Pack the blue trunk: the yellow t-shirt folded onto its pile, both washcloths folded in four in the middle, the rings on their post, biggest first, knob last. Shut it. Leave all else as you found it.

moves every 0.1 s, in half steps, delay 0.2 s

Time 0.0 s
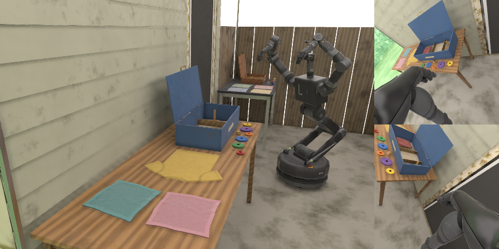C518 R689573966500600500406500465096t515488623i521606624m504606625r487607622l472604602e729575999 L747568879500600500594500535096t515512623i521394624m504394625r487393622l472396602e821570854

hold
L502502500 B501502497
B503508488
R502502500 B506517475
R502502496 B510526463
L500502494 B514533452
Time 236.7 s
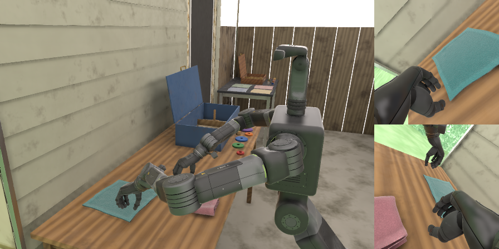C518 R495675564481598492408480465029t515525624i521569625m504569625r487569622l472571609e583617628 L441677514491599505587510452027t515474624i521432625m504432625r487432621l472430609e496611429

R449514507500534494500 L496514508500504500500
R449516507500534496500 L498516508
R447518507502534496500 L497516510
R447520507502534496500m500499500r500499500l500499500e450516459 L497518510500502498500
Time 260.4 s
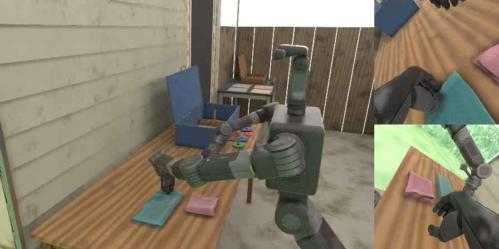C518 R530673584491599489436486424029t515525624i521569625m504569625r487569622l472571609e617609636 L477694568495599487466486407003t516458622i520441625m504440625r487443621l473442609e507624489

hold
Lm500503499
L500502496
L498496494502500500500i500507498l500501500
L499486490
L497476486504500498500m500503499
L495468482504500498500m500503499r500501500e476486464
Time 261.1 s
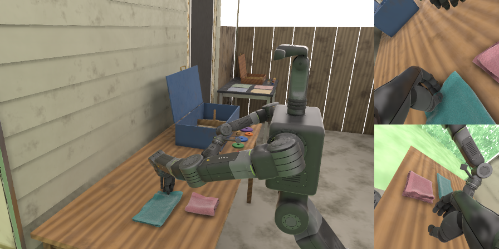C518 R530673584491599489436486424029t515525624i521569625m504569625r487569622l472571609e617609636 L477693567495599487466486407002t516458622i520440625m504441625r487445622l473443609e507624488

L491464477506500498500
L491462475506500498500t500493497
L492462473506500496500i500507498
L490464469506500496500
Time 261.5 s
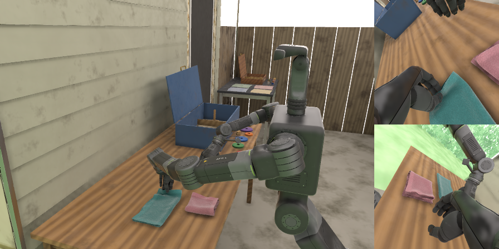C518 R530673584491599489436486424029t515525624i521569625m504569625r487569622l472571609e617609636 L476688564495599490465489407001t516458622i521441625m504442625r487445622l473443609e502622481

L488466467
L488468467504500498500
L490472469504500498500
L492480471504500498500
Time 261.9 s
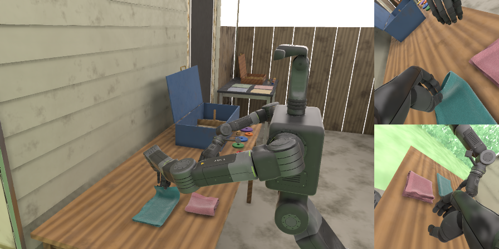C518 R530673584491599489436486424029t515525624i521569625m504569625r487569622l472571609e617609636 L474681559497600493465493406001t517458622i521441625m504442625r487446621l473443609e499621473

L493486480504500498500
L497490486
hold
hold
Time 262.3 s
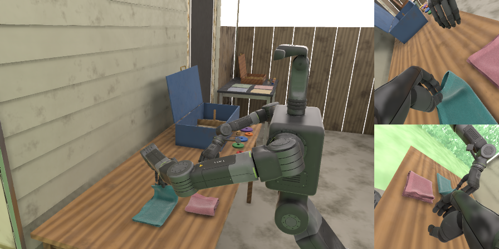C518 R530673584491599489436486424029t515525624i521569625m504569625r487569622l472571609e617609636 L472676554498600496465496406001t517458622i521441625m504442625r487446621l473443609e497620466

hold
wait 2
L500502500
hold
hold
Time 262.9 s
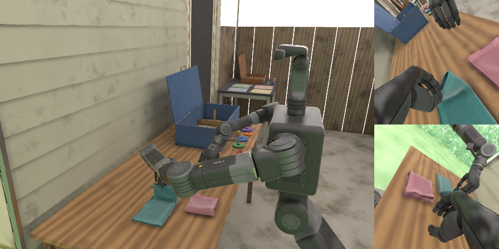C518 R530673584491599489436486424029t515525624i521569625m504569625r487569622l472571609e617609636 L472675553498600497465496406001t517458622i521441625m504442625r487446621l473443609e497620465

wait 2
L498496492502500498500
L497488486504500498500
L493480476506500498500
L490474469508500496500
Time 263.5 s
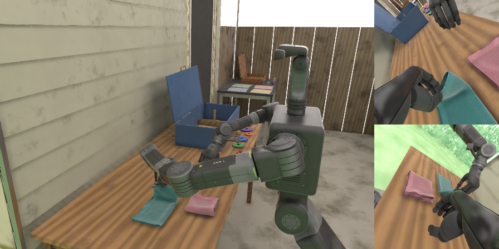C518 R530673584491599489436486424029t515525624i521569625m504569625r487569622l472571609e617609636 L472675553499600497465497406001t517458622i521441625m504442625r487446621l473443609e497620465

L486472463510500497500e493492455
L486476459510500495500
L485482457512500495500
L487490455512500495500
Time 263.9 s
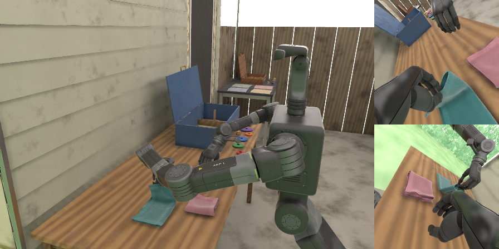C518 R530673584491599489436486424029t515525624i521569625m504569625r487569622l472571609e617609636 L470671548500600502465502406001t517458622i521441625m504442625r487446621l473443609e495619459

L485500455512500495500
L485508455514500495500
L485518455516500495500
L485526455516500495500
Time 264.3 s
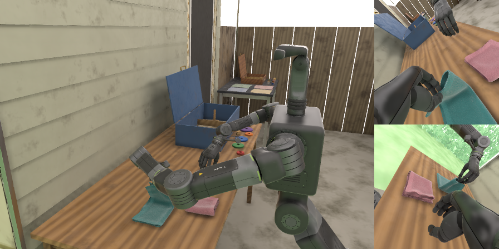C518 R530673584491599489436486424029t515525624i521569625m504569625r487569622l472571609e617609636 L467668540504599510466511407001t517458622i521441625m504442625r487446621l473443609e496620449

L485532457516500493500
L485534457516500493500
L487536457514500495500
L486534459514500495500
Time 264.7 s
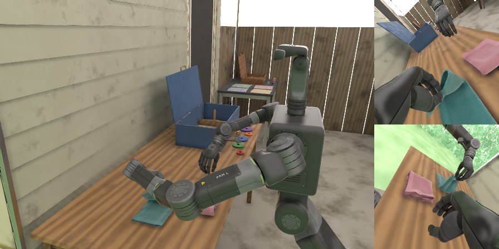C518 R530673583491599489436486424029t515525624i521569625m504569625r487569622l472571609e617609636 L464672532508597521466522409001t517458622i521441625m504442625r487446621l473443609e498626442

L488534461514502495500
L486536463514500495500
L488534467512500495500e508514496
Re498494502 L490530471510500495500e506510500
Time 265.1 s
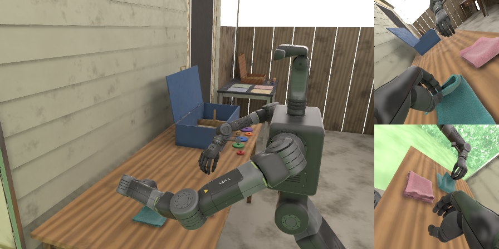C518 R530672583491599489436486424029t515525624i521569625m504569625r487569622l472571609e617609636 L462678525511594531467533412001t517458622i521441625m504442625r487446621l473443609e501631439

L493524478508500496500e504508502
L497518486506500498500
L498512492
hold
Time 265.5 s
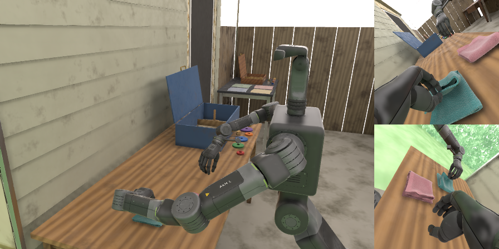C518 R530672583491599489436486424029t515525624i521569625m504569625r487569622l472571609e617609636 L459684519514591538468541414001t517458622i521441625m504442625r487446621l473443609e502634439

hold
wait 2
L500502496502500500500
L498504492
L497508488
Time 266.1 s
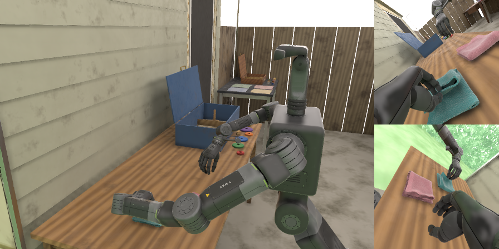C518 R530673583491599489436486424029t515525624i521569625m504569625r487569622l472571609e617608636 L459685519514591539468542415001t517458622i521441625m504442625r487446621l473443609e503634439

L495510484502500498500
L493512482
L493512478504500498500
L493512480
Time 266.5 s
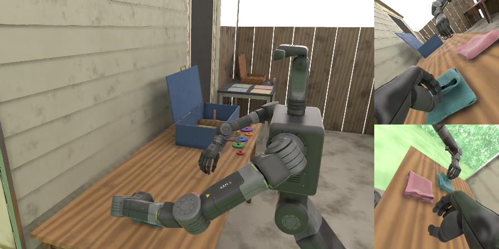C518 R530673583491599489436486424029t515525624i521569625m504569625r487569622l472571609e617608636 L458686517515590540469543415001t517458622i521441625m504442625r487446621l473443609e503635439

L493512480
L495510486
L497508490502500500500
L498504494
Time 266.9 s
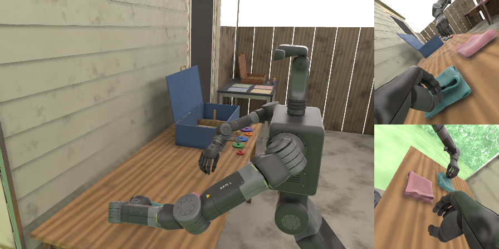C518 R530673583491599489436486424029t515525624i521569625m504569625r487569622l472571609e617608636 L457688513516589542469545416001t517457622i521441625m504442625r487446621l473443609e503635440

hold
hold
Lt500493498
L500500498t499497499i500505498m500502499r500499500l500499500
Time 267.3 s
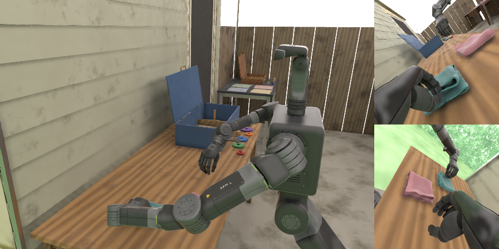C518 R530673583491599489436486424029t515525624i521569625m504569625r487569622l472571609e617608636 L456689511516589543469546417001t517457622i521441625m504442625r487446621l473443609e503635440

Lt499505501i500501499m500498500r500495500l500495501
L500498496t498510502i500498500m500496500r500492500l500492500
L500498496t498511503m500496501
L498496494t499511502i500494501m500495501r500493500l500494500
Lt500505501i500496501r500497500l500497500
L498496496498500500500t500505500i500495500m500495500r500495500l500495500
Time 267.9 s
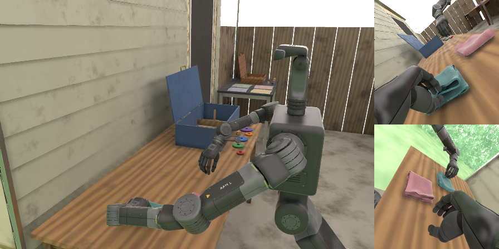C518 R530673583491599489436486424029t515525624i521569625m504569625r487569622l472571609e617608636 L456689511516589543469545417011t515465624i521440625m504439625r487439621l473437609e503635440

L500494496t500500499i500499500m500499500r500499500l500499500
L498484496494500502500t500503500i500497500m500497500r500496500l500496500
L498478496492500504500t500501500m500499500r500499500l500499500
L498472496492500504500t500503500i500497500m500497500r500497500l500497500
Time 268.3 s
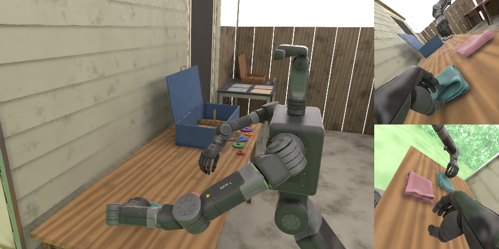C518 R530673583491599489436486424029t515525624i521569625m504569625r487569622l472571609e617608636 L456688510516589542469545416022t515472625i521435625m504434625r487434621l473432609e503635439

L500472494492500504500
L500474496t500502500l500498500
L500482496496500502500i500499500
L500492498
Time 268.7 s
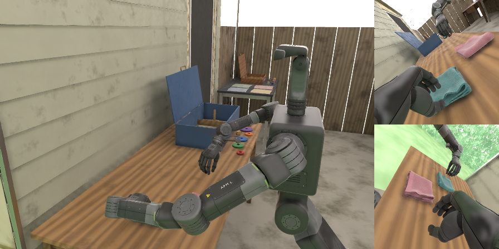C518 R530673583491599489436486424029t515525624i521569625m504569625r487569622l472571609e617608636 L456683509514592537468539414027t515474624i521432626m504432625r487432621l473430609e502632435

hold
hold
R497502488502498500500 L502498502498500502500
R491502475504496498500 L504496508494500502500
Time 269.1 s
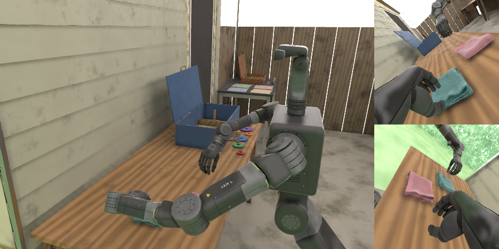C518 R530673583491599489436486424029t515525624i521569625m504569625r487569622l472571609e617608636 L455680509513593535468537413029t515475624i521431626m504432626r487431621l473429609e502631434

R487502457506492496500 L507496514488500503500
R483504445508488495500 L509498521486500505500e492482500
R480506431510484493500 L510496527484500507500
R477508422512482493500 L512496531479500509500
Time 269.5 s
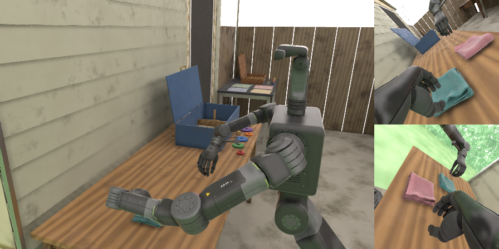C518 R528673578493599492439489422029t515525624i521569625m504569625r487569622l472571609e613610636 L456679511512595530467532411029t515475624i521431626m504432626r487431621l473429609e502630434

R475512416513482491500 L516496537477500509500
R475514418513482491500 L516498539479500509500
R475514418514484493500 L518500541479500509500
R475514418514484493500t500499500i500501500m500501500r500501500l500501500e400516460 L517500543477500509500t500501500i500499500m500499500r500499500l500499500
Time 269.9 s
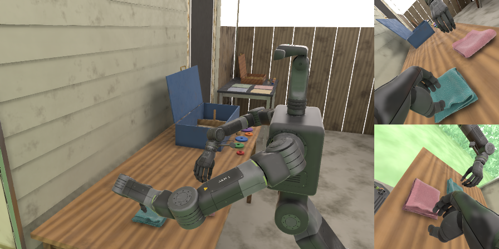C518 R523675563499600499448499415029t515525624i521569625m504569625r487569622l472571609e597616633 L458679516506598517466518408029t515475624i521431626m504431626r487431621l473429609e500626435

R477516418514484493500 L519502547475500509500
R477518420514484493500t500498500r500502500 L519506551473500510500t500502500m500498500r500498500l500498500
R479522419516484495500i500501500m500501500l500501500 L523514555471500510500i500499500l500499500
R479526421516486495500i500501500m500501500r500502500l500501500 L523518555471500510500i500499500l500499500
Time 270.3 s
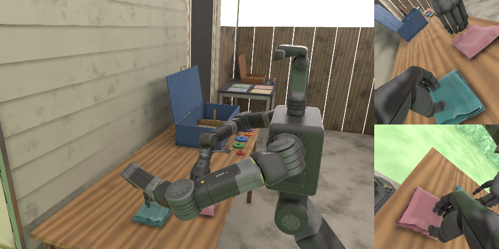C518 R519677548504599509458510410031t515524624i521570625m504570625r487570622l472572609e578619625 L462679525501600501465501406030t514476624i521430626m504431626r487430622l473428609e497623441

R480524429514488495500 L521518553475500511500i500499500m500499500r500499500
R484524437512490495500i500501500m500501500l500501500 L519518549479500509500t501501500i500499500l500499500e498484566
R489518451510492497500 L516514537484500507500
R492514465508494498500 L510512527488500505500
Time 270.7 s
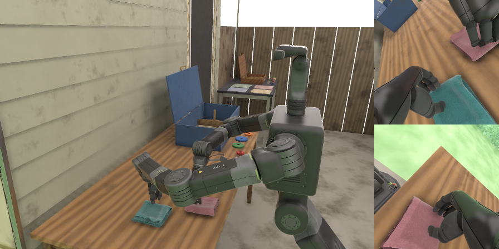C518 R514682534507598520467521408033t514523624i521571625m504571625r487572622l472573609e561623612 L465682535494598483466482408033t514477624i521429626m504429626r487429622l473427609e496621454

R495508482504496500500 L507506514
hold
hold
hold
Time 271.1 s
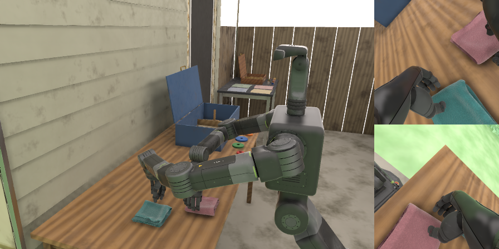C518 R513684528508596525471526408033t514523624i521571625m504571625r487572622l472573609e554624604 L467684539491597476466474409034t515478624i521429626m504429626r487428622l473426609e496619463

hold
hold
L504502500
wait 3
R502506500 L500506500
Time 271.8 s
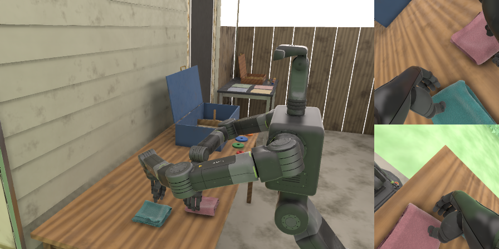C518 R513684528508597525471526408033t514523624i521571625m504571625r487572622l472573609e554624604 L467684539491597476466474409034t515478624i521429626m504429626r487428622l473426609e496619463

R502512500 L500512500
R502522498 L502520500
R500528498 L504526502
R500532498 L502530502
R500530498 L502530500
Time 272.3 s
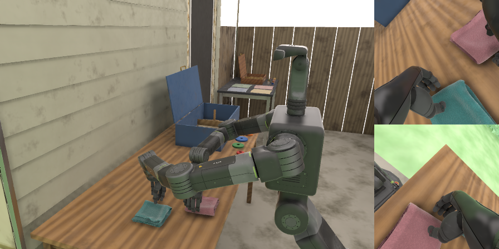C518 R513686528508597525471526408033t514523624i521571625m504571625r487572622l472573609e555625604 L467686539491597476466474409034t515478624i521429626m504429626r487428622l473426609e496620464

R502524498 L502524500
R502518498 L502518500
L500510500
Rt501499500
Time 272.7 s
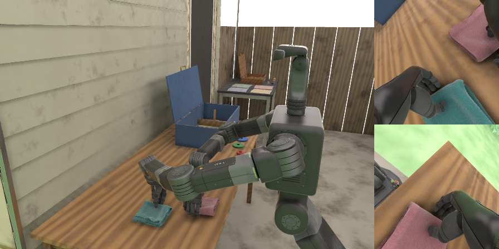C518 R512692528508597525471526408033t514523624i521571625m504571625r487572622l472573609e555628603 L467692539491597476466474409034t515478624i521429626m504429626r487428622l473426609e498623465

hold
Lt499500500
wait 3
R502502502
hold
hold
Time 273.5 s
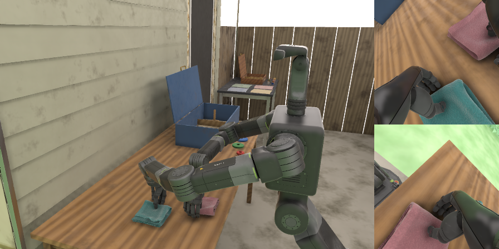C518 R513693528508597525471526408034t515522624i521571625m504571625r487572622l472573609e555628603 L467693540491597476466474409034t515478624i521429626m504429626r487428622l473426609e498623466

Li499499500
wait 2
R502502500502500498500t500502500i500499500r500495500l500496500 L500502498496500502500t500497500i500502500m500501500r500505500l500505500
R502504502506500498500t501507499i500496499m500498499r500494500l500494500 L500502498494500502500t500493498i500504499m500502499r500506500l500507500
R502504502508500498500t500503500i500496500m500496500r500497500l500497500 L500502498492500504500t501487498i500507499m500504499r500506500l500506500
R502502502508500498500t501504500i500498500m500498500r500497499l500497500 L500502498494500504500t501488498i500506499m500504499r500504500
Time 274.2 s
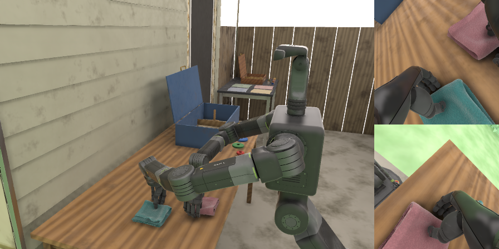C518 R513693528508596526471527408033t515523624i521571625m504571625r487570622l472572609e555628603 L467693539490596475466473410032t515477624i520429625m504429626r487430622l472429609e498623466

R502502500506500498500t500500501r500499500l500499500 L502502498494500504500t501487497i500506499m500504499l500501500
R502502502506500498500t500503500i500496500m500495500r500497500l500497500 L502502496492500502500t501488496i500507498m500505499r500503500l500503500
R502504502508500498500t500501500i500499500m500499500r500497500l501497500 L500502498492500504500t501489497r500503500l500504500
R502504504508500496500t501508498i500496499m500498499r500496500l501496500 L500504498492500504500i500505499m500503500
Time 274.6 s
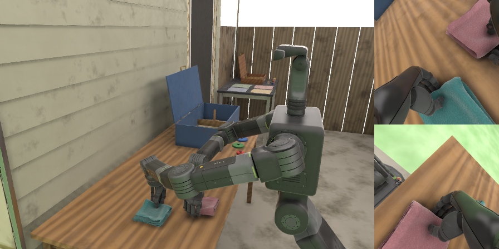C518 R513693528509595530472532410027t515526624i521568625m504569625r487566622l472568609e554627601 L467693539489595470467468411016t516466622i520436624m504434624r487436622l472433609e498622467

R502504502508500496500t501514496i499493498m500497499 L502504498492500504500m500502500r500502500
R502504502508500496500t501517495i499492498m500496499r500498500l500498500 L500504496492500504500t500493498i500505499m500503500r500502500l500502500
R502502500508500498500t501513496 L500502496492500502500t500492498i500506499r500502500
R502502502506500498500t501510497i500495499m500497499r500498500l500499500 L500502498494500502500m500503500r500502500l500502500
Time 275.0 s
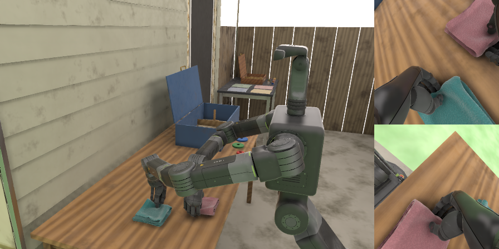C518 R513693529511593536472537411015t515534623i521562624m504565624r487562622l473564609e552627600 L467693538487593465468462413009t516462622i520438624m504437624r487439622l472437609e498621470

Rl500498500 L500502498i500506499r500502500l500502500
R502504500502500500500i500494499 L500502498498500502500t500491497i500507499m500503500r500502500l500502500
R502502500502500500500m501497500r500498500 Li500507498m500504499r500502500l500502500
Rt501509497l500499500 Lt501490496i500507498r500502500l500502500
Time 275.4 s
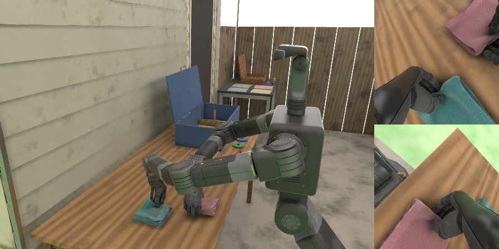C518 R513693530512591539473541413010t515537622i521561624m504563624r487561622l473562609e551626598 L467693538486591462468459415008t516462622i521439624m504439624r487441622l472439609e498621471

R502502500502500500500t501510497i500494498 L500504498498500500500t501489496i500508498r500502500
Ri500493498m500497499l500499500
Rm500497499r500498500l500499500 L502502500l500501500
Rt501511497m500496499 Lm500503499r500501500
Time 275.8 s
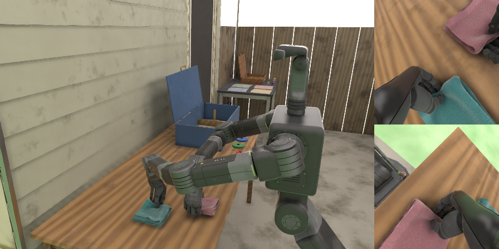C518 R513693530512591540473542413010t515537622i521561624m505562625r487559622l473561609e550626598 L467693538485591461468458415007t516462623i521440625m504440624r487443622l472441609e498620472

Rl500499500 Lt500488496l500501500
Lm501503499r500501500
Rt501511496i500492498m500496499r500499499l500499500 Lm501503499r500501500
Rl500499500 Li500508498
Rt501512496r500499500l500499500 Lr500501500l500501500
Rr500499500l500499500 Lm500504499
Ri499491498m500496499 Lt500487496i499508497r500501500
R502500502r500498500l500499500e498492502 L500500498
R502492502i499491497 L500492496502500500500r500501500
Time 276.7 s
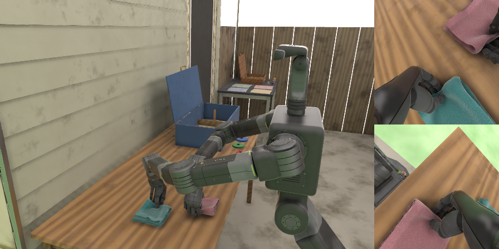C518 R513693530512591540473542413008t516538623i521561625m504561625r487557622l472559609e550626598 L467693538485591460468458415006t516462623i521441625m504441625r487444622l472443609e498620472

R502482504498500500500t501514496m500495499l500499500 L500480494t500486495i500509497m500504499r500502499l500501500
R502472506496500500500i500491497r501498500l500499500 L500470492504500498500
R504460508492500502500t501514495m500496498 L499460490506500498500
R505454512492502504500t501514495i500490497m500495498l500498500 L499454484508498496500i499510497m500504498e486480459
